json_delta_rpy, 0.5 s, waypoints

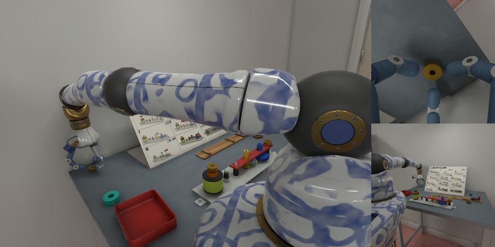R 707 -113 819, 0 0 -100, 99 -11 0, 40, tips 0 -28 133, 24 14 133, -24 14 132. Base. Camera 110 297 1185, 43 -83 -35, -90 -43 -8

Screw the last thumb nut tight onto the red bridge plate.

{"arm": {"position": {"x": 0.2, "y": 0.2, "z": -16.2}, "rotation": {"roll": 0.1, "pitch": -0.1, "yaw": 0.0}, "grip": 0.26, "thumb": {"thumb_x": 0.0, "thumb_y": 1.6, "thumb_z": 0.6}, "index": {"index_x": -0.7, "index_y": -0.8, "index_z": -0.3}, "middle": {"middle_x": 0.4, "middle_y": -0.9, "middle_z": -0.4}}, "base": {"forward": 0.1, "left": 0.0, "turn_left": 0.0}}
